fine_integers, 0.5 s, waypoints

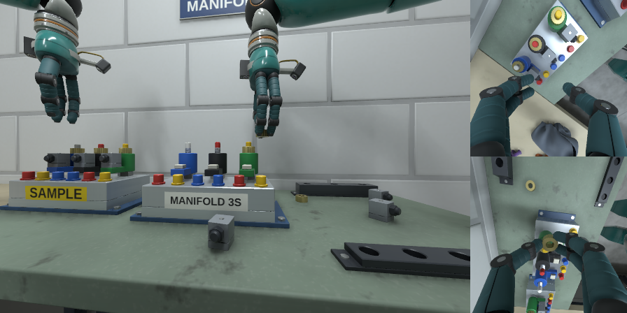R 500 -13 159, 0 0 -100, -98 -17 0, 16, tips 0 -17 145, 12 15 146, -12 17 146. L 463 397 194, 1 0 -100, -77 -63 -1, 45, tips 0 31 145, 12 -31 147, -12 -31 146. Base. Head 6 0. Camera 183 9 105, 99 10 0, 10 -99 0
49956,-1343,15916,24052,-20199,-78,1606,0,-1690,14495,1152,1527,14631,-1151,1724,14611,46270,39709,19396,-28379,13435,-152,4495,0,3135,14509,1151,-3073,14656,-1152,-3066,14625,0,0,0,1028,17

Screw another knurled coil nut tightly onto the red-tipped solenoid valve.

50339,7567,18290,29739,-10296,-53,138,0,-607,14099,1151,654,14340,-1152,842,14323,46277,39730,19375,-28387,13439,-163,4542,0,3196,14524,1151,-3084,14650,-1151,-3033,14641,-23,-4,-2,1028,1
